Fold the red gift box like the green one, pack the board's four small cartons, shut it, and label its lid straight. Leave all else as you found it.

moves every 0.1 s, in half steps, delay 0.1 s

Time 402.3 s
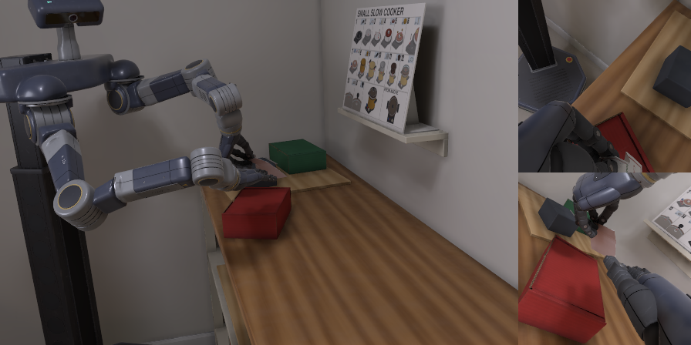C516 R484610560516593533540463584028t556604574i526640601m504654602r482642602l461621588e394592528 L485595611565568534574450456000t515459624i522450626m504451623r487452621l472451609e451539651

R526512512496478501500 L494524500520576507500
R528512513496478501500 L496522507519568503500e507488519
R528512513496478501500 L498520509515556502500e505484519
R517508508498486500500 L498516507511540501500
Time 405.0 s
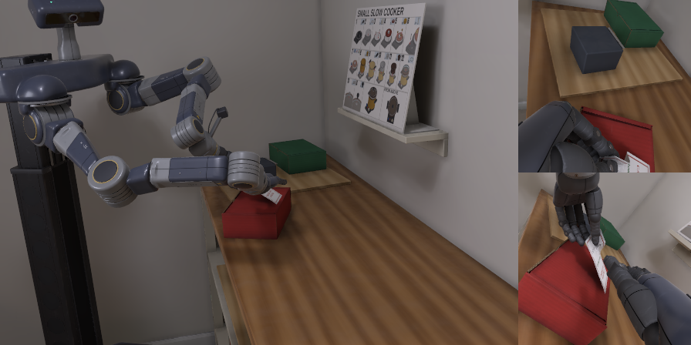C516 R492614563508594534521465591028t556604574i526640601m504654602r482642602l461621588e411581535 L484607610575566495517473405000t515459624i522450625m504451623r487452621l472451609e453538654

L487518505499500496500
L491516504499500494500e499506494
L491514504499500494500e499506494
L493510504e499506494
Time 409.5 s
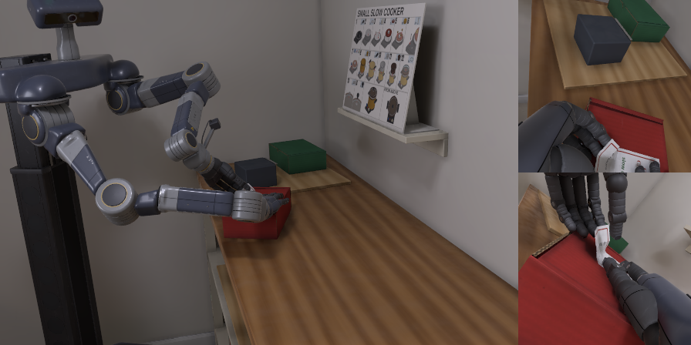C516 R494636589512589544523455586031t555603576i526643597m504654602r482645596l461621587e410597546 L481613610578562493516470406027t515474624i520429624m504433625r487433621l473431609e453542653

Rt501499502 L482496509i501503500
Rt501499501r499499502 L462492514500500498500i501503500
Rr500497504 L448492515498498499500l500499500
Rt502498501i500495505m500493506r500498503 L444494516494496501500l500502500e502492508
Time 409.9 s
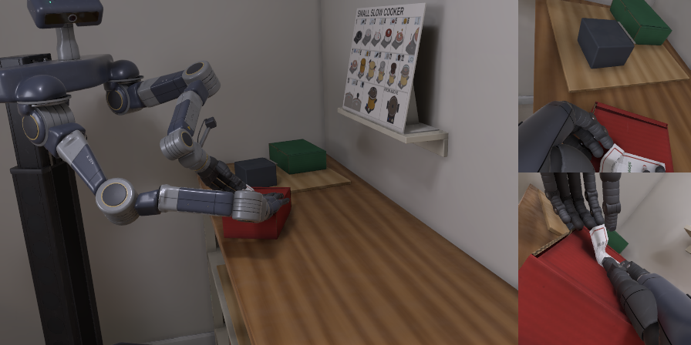C516 R494636589512589544523455586030t556603576i526643597m504654602r482645596l461621587e410597546 L477612611578562493516470406026t515474624i521432625m504433625r487433621l473428609e453541653

Rt501499500 L456504515477488508500e511494526
Rm500493507 L469514514460476512500e521498548
Rt501500500m500492508 L477520516450470515500
Rt503499500r499498503 L479520516448470513500
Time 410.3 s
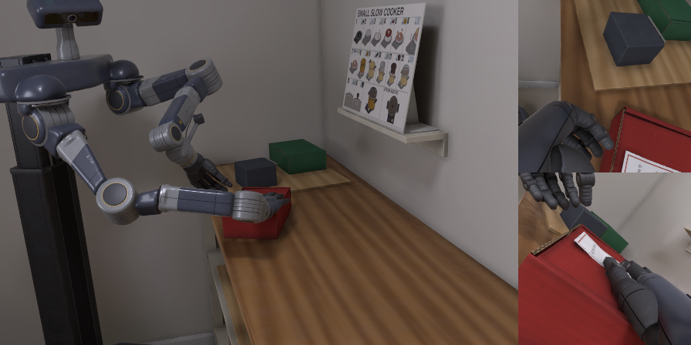C516 R494637589512589544522455586030t555603575i527643597m505653601r483645597l461622587e410597546 L467613614576564491526456414025t515474624i521433625m504433625r487433621l473430609e455540659

Rt501500500 L481522515448470513500
Rl500500499 L481522515448470515500e517514584
Ri499495506l500501498 L486514510464480511500e509508560
Rm500492509 Le504506526
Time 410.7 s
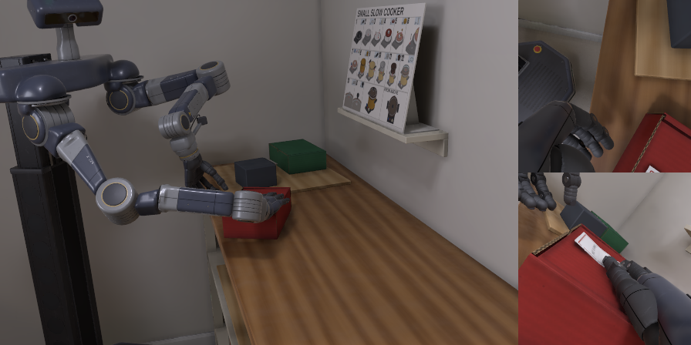C516 R494637589512589544523455586030t557604575i527643597m504653601r482646597l461621587e410597546 L463617617573566482549432446025t515474624i521433625m504433625r487433621l473430609e460542676

L500500500
Rr500497503
Ri500495505m500492508
hold
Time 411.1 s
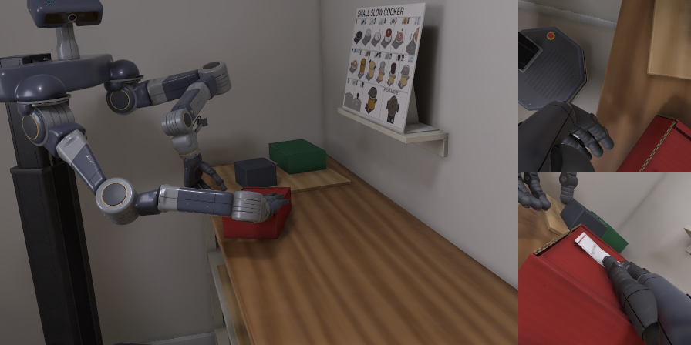C516 R494637589512589544522454586030t556604575i527644597m504654601r482646597l461620588e410597546 L462618617572566480552429452025t515474624i521433625m504433625r487433621l473430609e461543680

hold
L502500500
Rm500492509
hold
hold
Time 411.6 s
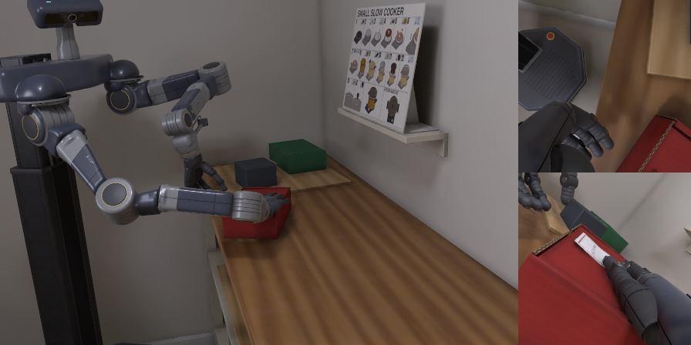C516 R494637589512589544522454586030t556604575i527643597m504654601r482645597l461621588e410597546 L462618617572567480552429451025t515474624i521433625m504433625r487433621l473430609e461543679

Rr500497504 L508528500
Rm500492508 L516554498
L520554497
Rt499500500r500496504 L518538497
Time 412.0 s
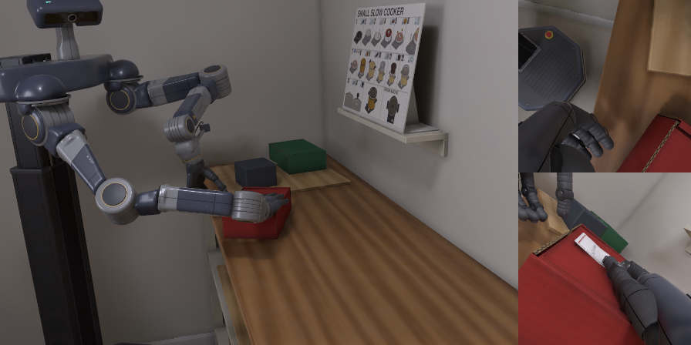C516 R494637589512589544522454586030t556604575i527643597m504654602r482646597l461621588e410597546 L465625617572567480552430451025t515474624i521433625m504433625r487433621l473430609e461549679

Rr500495505 L516524496
R492524500r500496504 L512512497
R478524504493502504500r500497503 L506506499
R465524507t499500500
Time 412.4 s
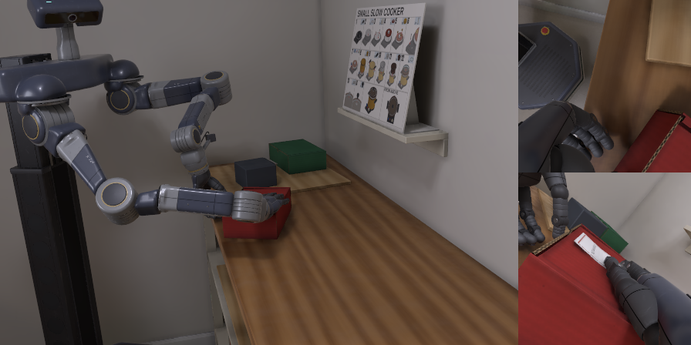C516 R494637589513589544522454586029t554604574i527643597m504654602r482645597l461621588e410597546 L467630616572567480552430451024t514472624i521433625m504433625r487433621l473430609e461551678

R453524510493502504500m502492509 Lt501503501
R445524512492502502500r502496504
R442524515492500502500m505491509r503496504 Lt502506501
R442524517t501500500i503495505m506493507r504496505l503501498 Lt502509502
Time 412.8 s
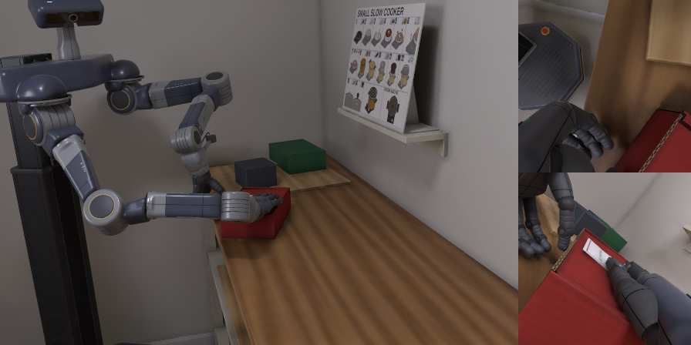C516 R488637590513589544527454585029t552605574i525643597m501654602r480645597l458622586e401604543 L467630616572567480552430451019t514468623i521433625m504433625r487433621l473430609e461551678

R444524516490498502500i503496505m506493507r504496505e453526495 Lt502511502
R446524516490500502500i503496504m506492508l502501498e453524495 Lt502512502
R446524516t502500500i503496504l502501498 Lt502513503
R450522515492498502500i503496504m505492508l501500498 Lt502513503
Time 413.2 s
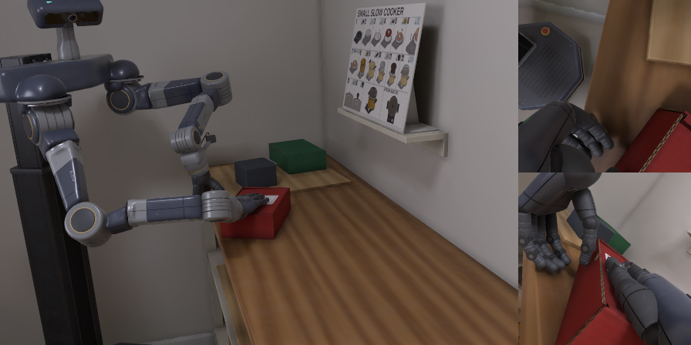C516 R478637592515589543530455584028t553605574i526643598m503653602r482645597l460623585e390610542 L467630616572567480552430451020t515468623i521433625m504433625r487433621l473430609e461551678

R464510511t505498500l501500498 Lt502514503
R479494505m504493507l500500497 L507496502t502515502
R488468495t504498500i502498502l500501496 L497492511t502516502e500486506
R487448483494500501500t501500500m503495504r501498502l499501498 L481486523t502514502
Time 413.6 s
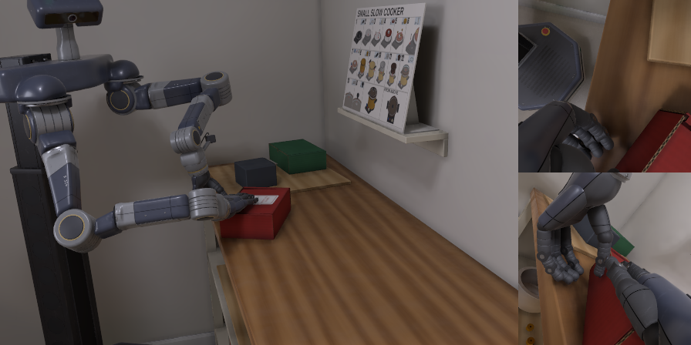C516 R471636594515590542531456584027t556604574i528641600m506651605r483643599l461623586e384613543 L467630617572567480552430451023t515472624i521433625m504433625r487433621l473430609e461551678

R473440457494510501500t499500500i500502498m499502498r499502498l499501500e477486473 L470468535497496505500
R460444434494516501500t498501500i498503497m497506494r498503496e456490472 L470448543494492510500t499495499
R454448425494518501500i498503497m496506494r498503496l500499502e453494477 L477428547490486517500t498490498
R454450423495520503500m498504496r499502498e455494478 L485414547489484521500t498490498
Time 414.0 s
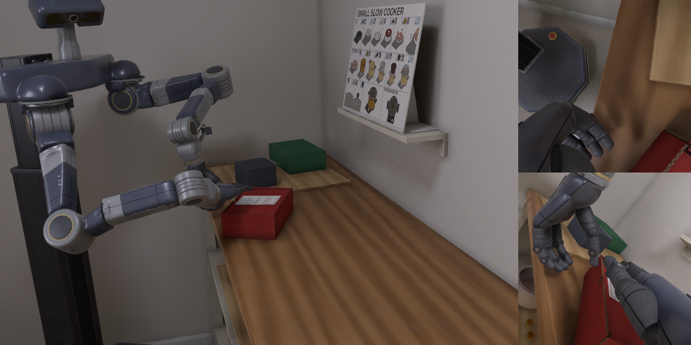C516 R467624584516591538536459584027t556604574i528641599m507649606r483643599l460624584e379611538 L462624623570569480556430454036t517484626i521433625m504433625r487433621l473430609e461546685

R455452423495520503500m499502498 L492408548489482523500
R456452425495518503500 L492412548489482523500
R456452425495518503500 L490424542491486521500t500499500
R457454430495518503500 L492442533492490517500e481486548
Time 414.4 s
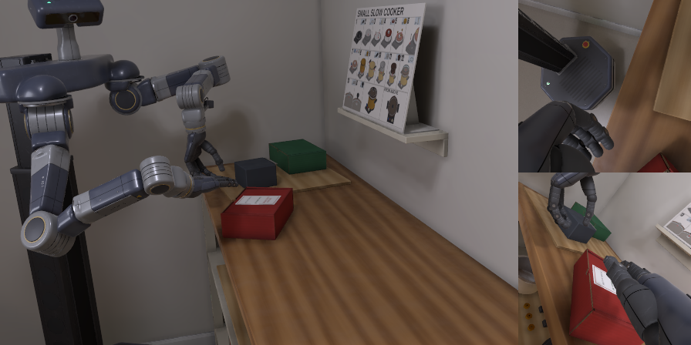C516 R456612565520593531551463578029t556604574i527643597m505653602r482645597l461623585e367609533 L459603634558579482573439470026t515474624i521433625m504433625r487433621l473430609e457538708

R473472457497512503500 L496468517
R490490486 L499488504499496502500
hold
hold
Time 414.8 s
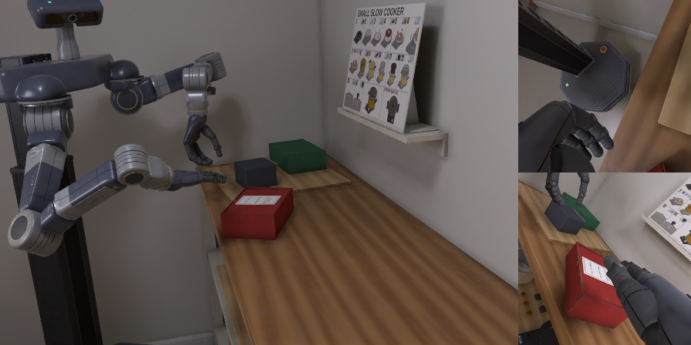C516 R451607556521594527557466575029t556604574i527643597m504653602r482645597l461623585e364608531 L458597637554582482578443474026t515474624i521433625m504433625r487433621l473430609e455537711

hold
L497500503
L495500503
hold
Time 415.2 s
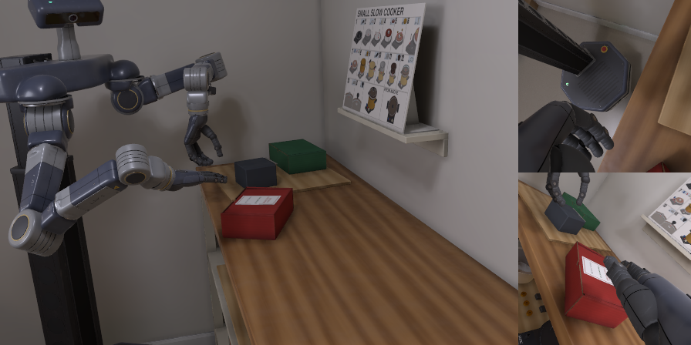C516 R452607557521594527557466575029t556604574i527643597m504653602r482645597l461623585e364608531 L458597637554582483578443475026t515474624i521433625m504433625r487433621l473430609e455537711

hold
hold
hold
hold
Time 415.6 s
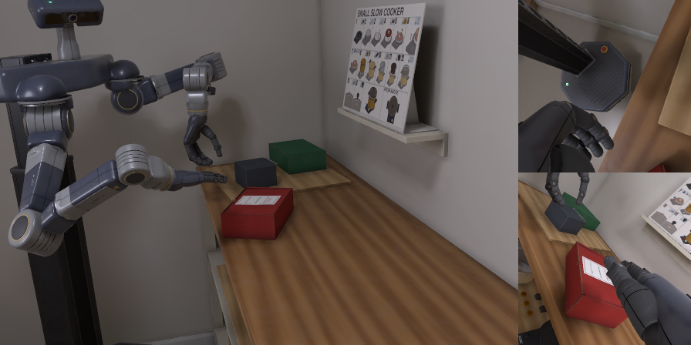C516 R452608557521594527557466575029t556604574i527643597m504653602r482645597l461623585e364608531 L458597637555582483578443475026t515474624i521433625m504433625r487433621l473430609e455537711

hold
hold
hold
hold
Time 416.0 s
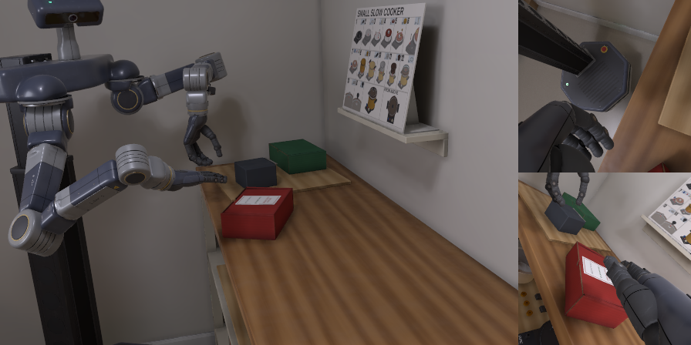C516 R452608557521594527557466575029t556604574i527643597m504653602r482645597l461623585e364608531 L458597637554582483578443475026t515474624i521433625m504433625r487433621l473430609e455537711

done
